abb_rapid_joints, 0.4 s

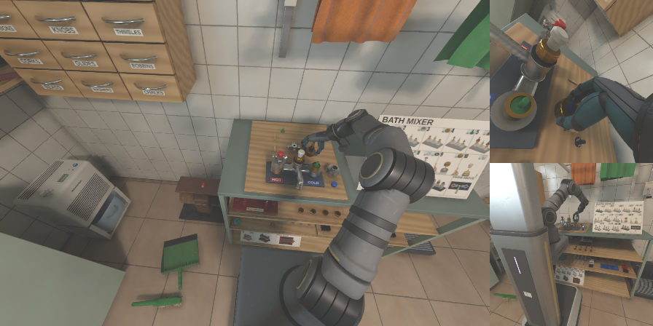R joints 31 42 18 73 27 64 -95, 560 -63 849, 0 0 -100, 42 91 0, 34, tips 12 16 104, 18 62 105, 3 62 105. Torso joints 438. Base. Camera 17 165 1405, 63 6 -77, 9 -100 0
MoveAbsJ [31.0,42.5,18.1,72.8,27.5,64.0,-95.1], vmax, fine, tool0;
g_MoveTo 33.8;
Set_thumb [12.4,15.7,104.4];
Set_index [17.5,61.7,105.1];
Set_middle [2.8,62.4,105.1];
Set_torso [437.7];
Set_base [0.0,0.0,0.0];

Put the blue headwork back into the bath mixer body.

MoveAbsJ [38.4,19.9,17.7,97.2,35.4,56.6,-89.6], vmax, fine, tool0;
g_MoveTo 19.1;
Set_thumb [14.3,41.1,96.9];
Set_index [16.8,44.6,100.1];
Set_middle [3.4,52.6,102.1];
Set_base [0.1,0.1,0.0];
